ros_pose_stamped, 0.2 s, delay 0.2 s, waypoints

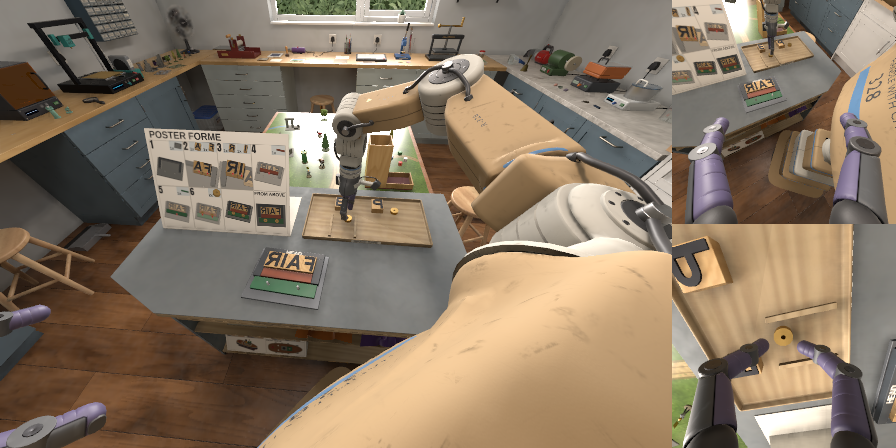R 442 -434 45, 0 0 -100, -47 88 0, 32, tips 0 -25 145, 0 23 145. L 262 87 347, 13 -77 -63, -95 -28 16, 126, tips 0 75 146, 0 -74 147. Base. Head -42 47. Camera 79 -54 547, 51 -46 -73, -67 -74 0
right_pose: {position: {x: 0.4423, y: -0.4341, z: 0.0455}, orientation: {x: 0.241, y: -0.970, z: -0.001, w: 0.001}}
right_gripper: {position: 0.0321}
right_thumb: {thumb_x: 0.0000, thumb_y: -0.0255, thumb_z: 0.1449}
right_index: {index_x: 0.0000, index_y: 0.0232, index_z: 0.1452}
left_pose: {position: {x: 0.2619, y: 0.0867, z: 0.3465}, orientation: {x: 0.744, y: -0.512, z: 0.297, w: 0.310}}
left_gripper: {position: 0.1261}
left_thumb: {thumb_x: 0.0000, thumb_y: 0.0746, thumb_z: 0.1460}
left_index: {index_x: 0.0000, index_y: -0.0741, index_z: 0.1465}
base: {forward: 0.0000, left: 0.0000, turn_left: 0.000}
head: {pan: -0.733, tilt: 0.816}

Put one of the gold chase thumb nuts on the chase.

right_pose: {position: {x: 0.4409, y: -0.4356, z: 0.0215}, orientation: {x: 0.241, y: -0.970, z: -0.001, w: 0.000}}
right_gripper: {position: 0.0387}
right_thumb: {thumb_x: 0.0000, thumb_y: -0.0281, thumb_z: 0.1465}
right_index: {index_x: 0.0000, index_y: 0.0276, index_z: 0.1468}
left_pose: {position: {x: 0.2620, y: 0.0867, z: 0.3463}, orientation: {x: 0.744, y: -0.512, z: 0.298, w: 0.310}}
base: {forward: 0.0001, left: 0.0001, turn_left: 0.000}
